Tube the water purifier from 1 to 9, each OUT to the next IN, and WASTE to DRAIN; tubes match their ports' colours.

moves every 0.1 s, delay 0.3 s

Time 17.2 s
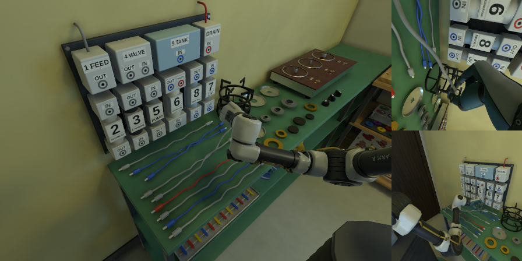C542 R537620410551550570419500559004t516533624i516559625m507545563r490542556l478542551e605619348

R493430495512487493500t501518493i503483493
R493431494512488493500t501510497i501490497m500500499
R491431492510487493500
R485437490507485493500
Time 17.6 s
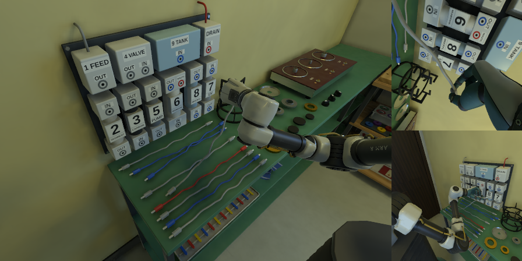C542 R533591408539533586409500541003t516534624i518559625m507545563r490543556l478542551e603611358

R470462490496480495500
R454491490485476495500
R444514490480474495500t501511497i501489496m500500501
R440526490479474496500t502514496i502486495
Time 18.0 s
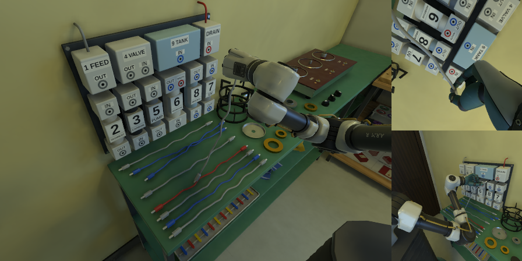C542 R528565406523520595403505522004t516533624i516559625m507545562r490543556l478542551e595603365

R440531488479475498500t502516495i502484494
R442531484479475500500t502519493i503482492
R443529478480476503500t502521492i503479491
R444527474480478506500t503523491i504477490
